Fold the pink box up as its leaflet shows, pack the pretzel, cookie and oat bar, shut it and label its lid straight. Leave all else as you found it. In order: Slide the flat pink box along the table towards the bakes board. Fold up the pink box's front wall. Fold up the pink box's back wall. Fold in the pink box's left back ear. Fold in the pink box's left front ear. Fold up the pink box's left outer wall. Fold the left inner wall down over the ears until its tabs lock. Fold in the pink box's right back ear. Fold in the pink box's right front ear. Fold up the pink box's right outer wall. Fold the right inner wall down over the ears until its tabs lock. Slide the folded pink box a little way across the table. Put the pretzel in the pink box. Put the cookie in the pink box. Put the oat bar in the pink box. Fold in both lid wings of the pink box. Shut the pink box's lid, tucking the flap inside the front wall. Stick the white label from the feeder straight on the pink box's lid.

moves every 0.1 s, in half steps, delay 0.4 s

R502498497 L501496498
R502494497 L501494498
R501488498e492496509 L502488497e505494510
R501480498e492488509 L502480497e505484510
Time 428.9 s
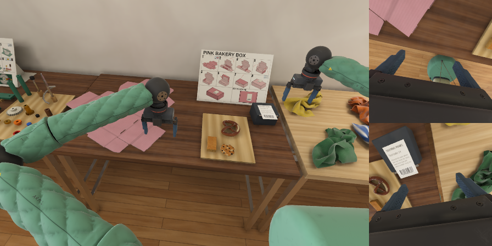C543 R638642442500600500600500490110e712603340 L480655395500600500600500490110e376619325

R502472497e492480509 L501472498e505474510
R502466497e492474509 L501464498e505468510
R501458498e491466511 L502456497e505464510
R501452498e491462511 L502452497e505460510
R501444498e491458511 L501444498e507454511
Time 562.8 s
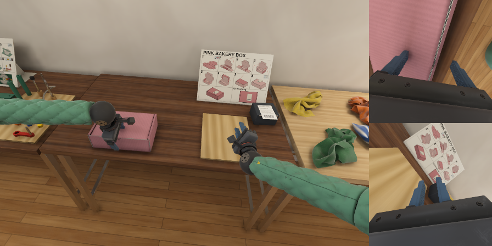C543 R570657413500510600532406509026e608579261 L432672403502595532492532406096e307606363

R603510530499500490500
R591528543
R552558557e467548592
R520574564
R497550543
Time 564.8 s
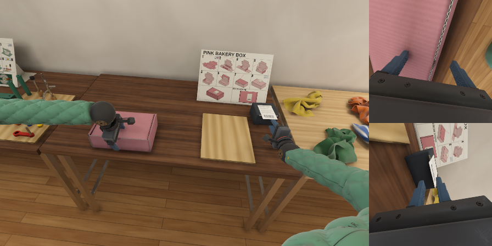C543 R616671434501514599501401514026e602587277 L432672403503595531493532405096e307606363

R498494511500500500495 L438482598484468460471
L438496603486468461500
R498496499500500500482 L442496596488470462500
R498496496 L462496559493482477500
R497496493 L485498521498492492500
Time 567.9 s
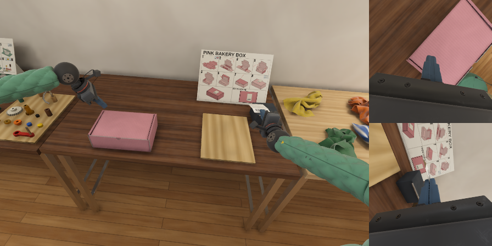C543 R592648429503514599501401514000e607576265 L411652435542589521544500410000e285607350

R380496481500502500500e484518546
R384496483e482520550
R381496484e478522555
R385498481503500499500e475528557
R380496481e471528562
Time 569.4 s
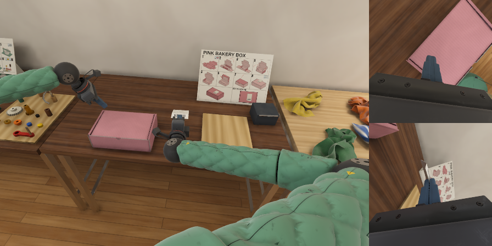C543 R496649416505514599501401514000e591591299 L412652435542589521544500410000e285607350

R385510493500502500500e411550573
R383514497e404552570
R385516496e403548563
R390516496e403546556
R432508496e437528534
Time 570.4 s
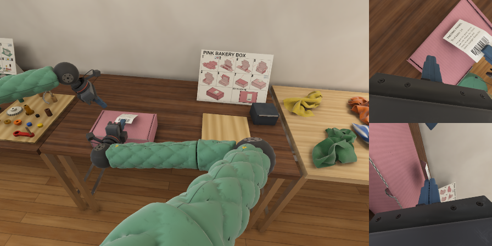C543 R437654412507514599501401514000e552614333 L411652435542588521544500410000e285607350

hold
hold
R502498497
R506498494
hold
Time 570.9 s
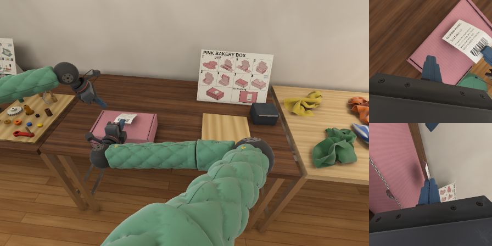C543 R437654412507514599501401514000e552614333 L411652435542588521544500410000e285607350

hold
hold
R501510498 L543500495
R500524500 L587502492e570514538
R503530499 L608502491500500500500e585514545
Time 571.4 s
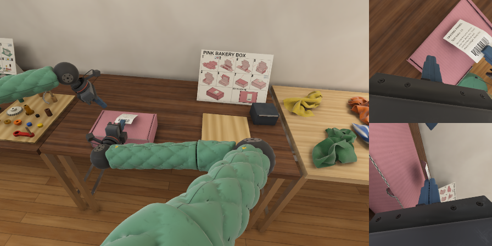C543 R437654412507514599501401514000e552614332 L411652435542588521544500410000e285607350

R504526500 L600506493e583516537
R501526498 L580530492e571526522
R499524497 L554554493
R498516496 L525556494
L507544497
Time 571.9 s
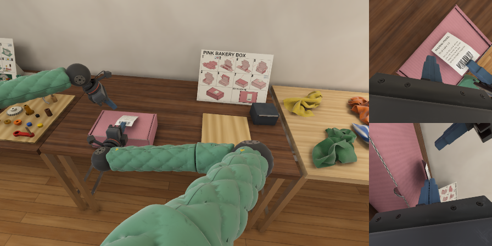C543 R437659412507514599501401514000e551616332 L426653434542588520544500410000e295609356

L498528499
L499520497
R501494498 L499508497
R501492498500500500514
R499492497
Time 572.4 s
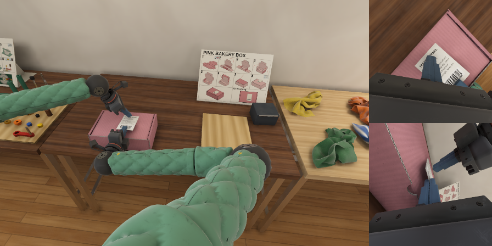C543 R437664412507514599501401514000e550618331 L439665433542588520544500410000e306615358

R500492496
R501494498
R500496496
R498496473e500502500
R497494447e503506495 L499504495
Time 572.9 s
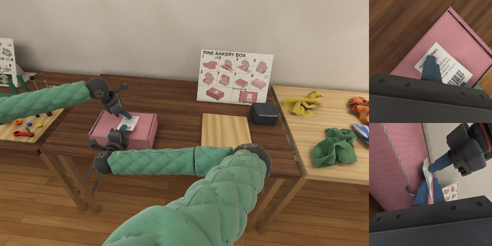C543 R437664412507514599501401514014e550618331 L439667433542588521544500410000e306616357

R500482423e511508486 L497490477
R509470407500500500527e523506477 L497480458
R535460411e545490469 L497486451
R563454424500500500540e565474458 L498504457
R581454439501502498535e578462449 L499514474
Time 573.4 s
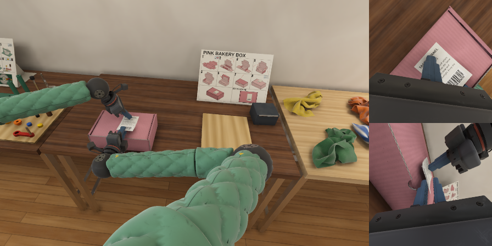C543 R437663407507514599501401514014e551618330 L439667433542588521544500410000e306616357

R586458447501502498540e579460443 L500512488
R586458451502500501534e581454437 L498492480
R580460453e576452436 L497478463
R552472468 L495486455
L496508456
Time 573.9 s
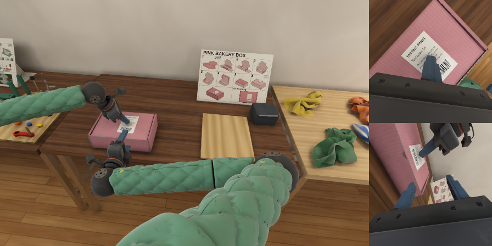C543 R449653385507514599501401514076e566614320 L438667423542588521544500410000e302618355

L497518475
R495498501 L497516493
R498498499
hold
hold
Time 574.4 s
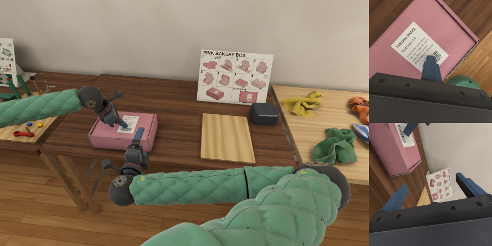C543 R465645376507514599501401514110e581605307 L437666414542588521544500410000e298618352

hold
hold
hold
R496496500
hold
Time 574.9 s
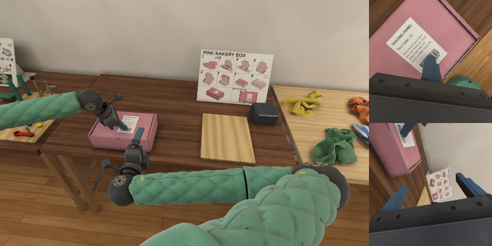C543 R465646376507514599501401514110e581606307 L437667414542588521544500410000e298619352

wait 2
L490462494
L479420488500500500531e481462512
R497496498 L454404479
L432416466500500500540
L419428460500500500540
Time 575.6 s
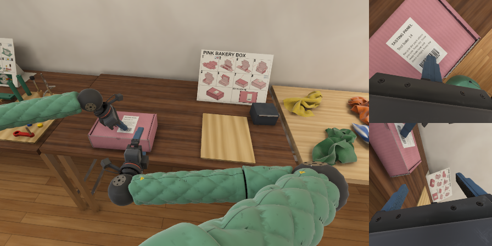C543 R465646376507514599501401514110e581606307 L437665413542588520544500410000e298618352

L414432460498500499540
L416436461498500499540
L424442463500502500540
L452464475500502500521
hold
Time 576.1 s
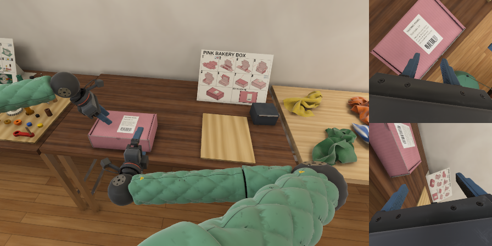C543 R464645376507514599501401513110e581606307 L422645406542588521544501410058e284609349

L500498500
L502498501
hold
hold
L500496496
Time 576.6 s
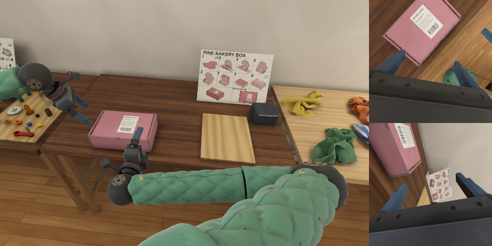C543 R464645376507514599501401514110e581606307 L409636400543588521543500410109e270602341

L500496496
hold
hold
hold
hold
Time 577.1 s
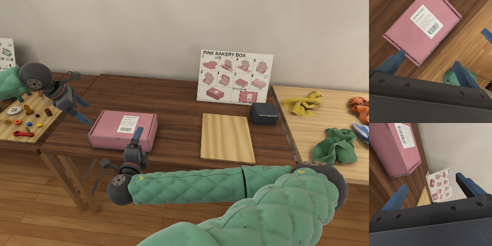C543 R464645376507514599501401514110e581606307 L409635400542588520543500410109e270602341

hold
hold
hold
hold
hold
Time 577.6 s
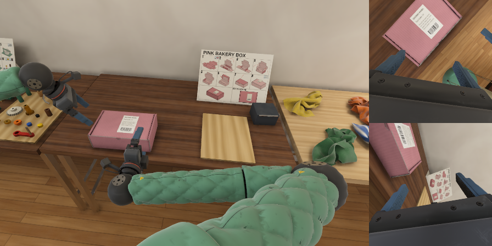C543 R464645376507514599501401514110e581606307 L409635400542588520543500410109e270602341

hold
hold
hold
hold
hold
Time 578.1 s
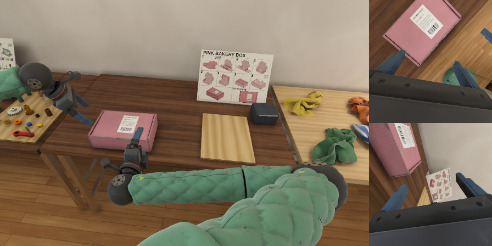C543 R464645376507514599501401514110e581606307 L409635400542588520543500410109e270602341

done
